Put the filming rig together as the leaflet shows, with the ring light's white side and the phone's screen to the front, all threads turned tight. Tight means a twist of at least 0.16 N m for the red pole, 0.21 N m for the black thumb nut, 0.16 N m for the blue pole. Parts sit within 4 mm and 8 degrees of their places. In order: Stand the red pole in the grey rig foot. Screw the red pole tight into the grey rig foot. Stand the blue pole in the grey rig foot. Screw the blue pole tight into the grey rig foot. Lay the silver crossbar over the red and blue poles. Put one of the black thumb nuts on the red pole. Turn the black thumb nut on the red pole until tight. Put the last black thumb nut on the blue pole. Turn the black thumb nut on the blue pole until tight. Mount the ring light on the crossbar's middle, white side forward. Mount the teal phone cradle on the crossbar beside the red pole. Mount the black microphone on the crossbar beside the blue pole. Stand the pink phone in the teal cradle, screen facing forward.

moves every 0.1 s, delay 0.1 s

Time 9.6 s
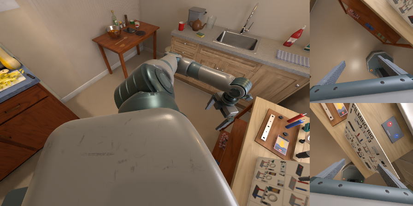C554 R647639235501600500515500401128e602603173 L583654330500600500515500401128e521594388 E580554

B528522504
B532526505
B536529506
B540532507
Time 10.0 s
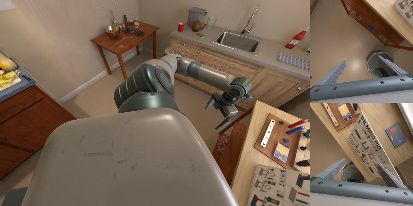C554 R647639235500600500515500401128e603603172 L583654330500600500515500401128e521594387 E580554

B545535508
B548538509
B551541509
B554543509
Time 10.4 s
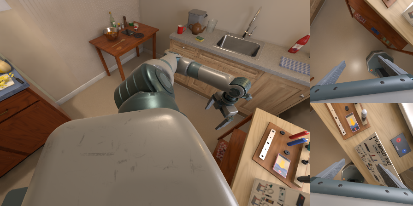C554 R647639235501600500515500401128e604603173 L583654330500600500515500401128e521594389 E580554

B556545510
B558546510
B559547510
B560548510
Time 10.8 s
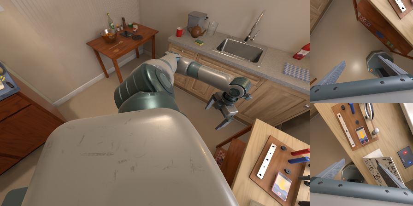C554 R646639235501600500515500401128e604603173 L583654330500600500515500401128e521594388 E580554

B560548511
B560548511
B559547510
B557546510
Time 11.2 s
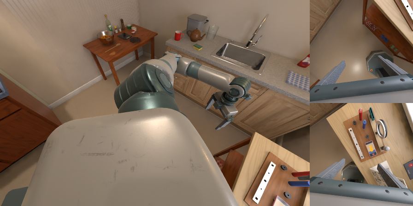C554 R646639235500600500515500401128e603603173 L583654330500600500515500401128e521594388 E580554

B555544509
B553543509
B550541509
B547538509
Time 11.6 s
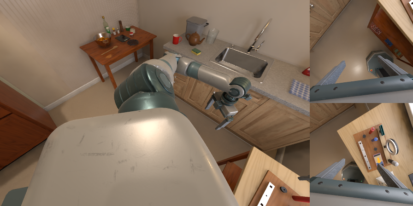C554 R646639234500600500515500401128e603603172 L583654330500600500515500401128e520594388 E580554

B544534508
B540531507
B535528506
B530524505
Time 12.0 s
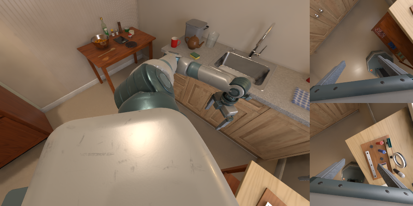C554 R646639234500600500515500401128e601603171 L582654329500600500515500401128e519593386 E580554

B525520504
B520516503
B515512503
B510507502
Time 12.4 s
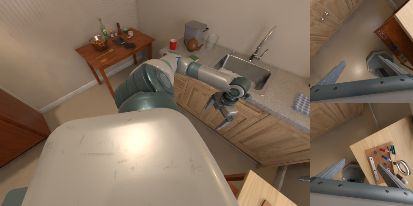C554 R646639234500600500515500401128e601603169 L582654329500600500515500401128e519593385 E580554

hold
hold
hold
hold
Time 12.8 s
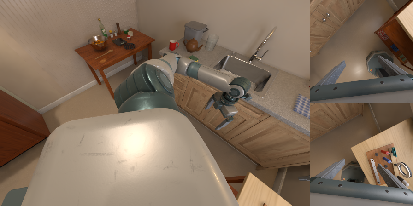C554 R646639234500600500515500401128e600603169 L582654329500600500515500401128e519594385 E580554

hold
hold
hold
hold
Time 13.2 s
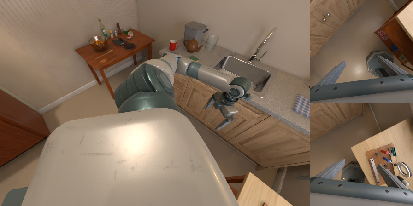C554 R646639235500600500515500401128e601603170 L583654330500600500515500401128e519594385 E580554

hold
hold
E490499
E471498
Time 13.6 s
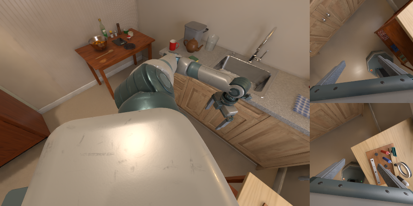C554 R646639235501600500515500401128e601603170 L583654330500600500515500401128e519594385 E580554

E445497
E417495
E390494
E367492
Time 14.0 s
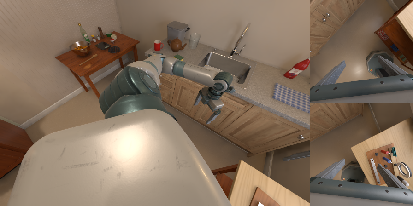C554 R642639269501600500537500407128e612604195 L559655347500600500537500407128e484594386 E567554

E347491
E332490
E321489
E316489
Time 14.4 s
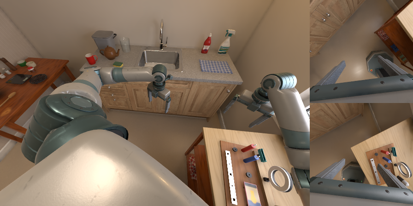C552 R592640348500600500585500447128e612604270 L479655362500600500585500447128e395594350 E531552

E317489
E322490
E333490
E349491
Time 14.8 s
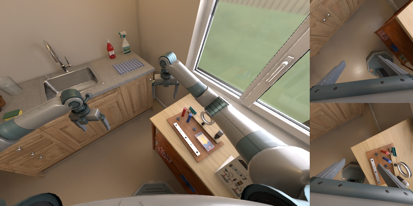C549 R486641382500600501598500520128e553605339 L394656315500600500598500519128e341595249 E488549

E369492
E393494
E420496
E449497
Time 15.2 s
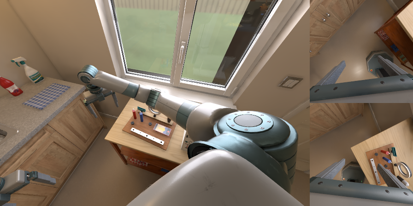C547 R410641356500600500574500567128e489606354 L365657250500600500574500567128e354596166 E456547

hold
hold
hold
hold
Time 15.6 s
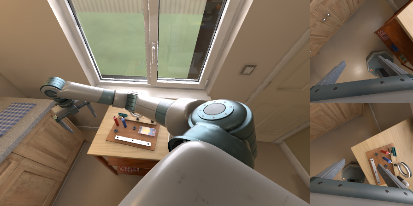C547 R394642344500600500564500576128e473606352 L364657233500600500565500576128e364596148 E449547

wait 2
R505504507500495500460e506494509
R510511517500489500460e514489519
R517521532500480500460e527480533
R524529543500473500460e536475540
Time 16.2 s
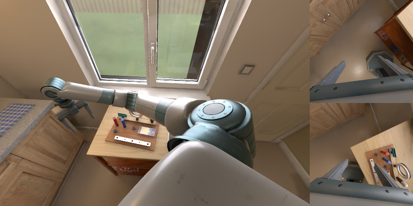C546 R395644346500600501559499581088e477603357 L364657233500600500564500576128e364596149 E449547

R529535552499467500460e540478538
R532538557499463500500
R532540559499462500500
R532540559500461501500
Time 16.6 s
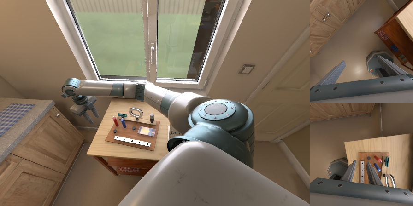C547 R404655362500600500525500597040e490598367 L364657233500600500565500576128e364596148 E449547

R531540559500461501500
R530540556500463501500
R524539543500472500500e514509501
R516537528501481500500
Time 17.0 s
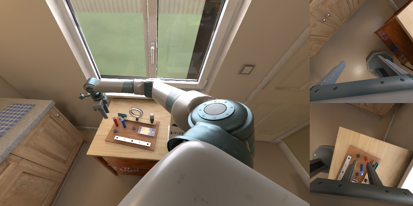C547 R414669381500600499483501598040e500599371 L364657233500600500565500576128e364596148 E449547

R508527513
R503516505
hold
hold
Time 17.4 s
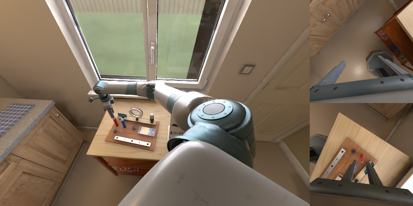C547 R417678387500600500471500596040e500601369 L364657233500600500564500576128e364596148 E449547

hold
hold
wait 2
R501511499
R501524499
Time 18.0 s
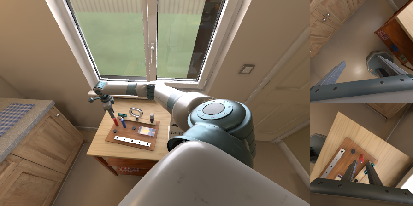C547 R417678387500600500471500596040e500602369 L364657233500600500565500576128e364596148 E449547

R501541499
R501550499
R500553499
R500549499
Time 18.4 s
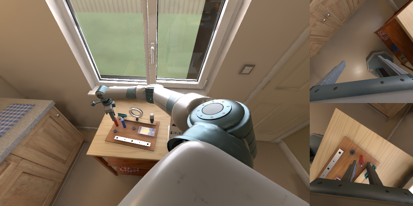C547 R417691387500600500471500596040e497608365 L364657233500600500565500576128e364596148 E449547

R501535499
R501519500
R502507500
hold
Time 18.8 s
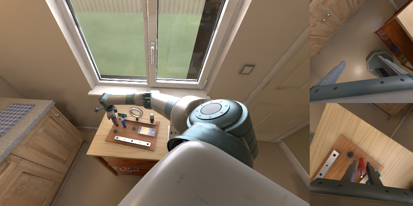C547 R417703386500600500471500596040e495611361 L364657233500600500565500576128e364596148 E449547

hold
R501499500
R501499500500499500460
hold
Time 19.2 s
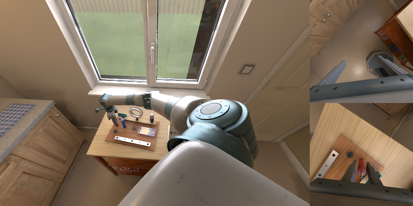C547 R417703386500600500471500596040e495611361 L364657233500600500564500576128e364596148 E449547

hold
hold
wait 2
R501487499
R501473499
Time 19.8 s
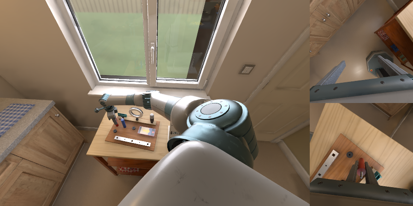C547 R417703386500600500470500595024e495611361 L364657233500600500565500576128e364596148 E449547

R502454500
R504441500e511476520
R508433500499499500500
R513431500499498500500
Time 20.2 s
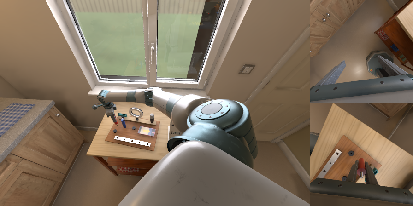C547 R417689386500600501470499595024e500605367 L364657233500600500565500576128e364596148 E449547

R521433500499496500500
R529436500499495500500
R540443501499493500500
R550450501499491499500
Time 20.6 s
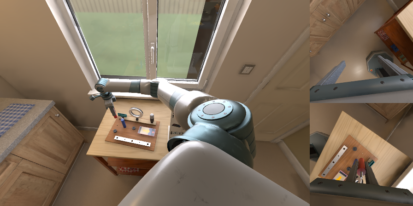C547 R424667386499600500466499594024e511597374 L364657233500600500565500576128e364596148 E449547

R559461502500489499500
R565470501500488499500
R569481501499487499500
R571488501499487500500
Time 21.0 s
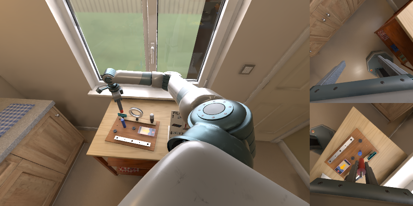C547 R442655387500600501455499589024e530591379 L364657233500600500564500576128e364596148 E449547

R571495502499487500500
R572499503499487500500
R571502504499486499500
R571504506500486499500
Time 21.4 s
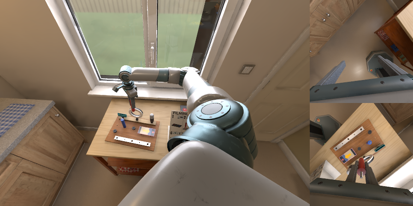C547 R465653387499600500442499582024e553585379 L364657233500600500564500576128e363596148 E449547

R570507508500486499500
R569508510500487500500
R568510512500487500500
R568511514500487500500
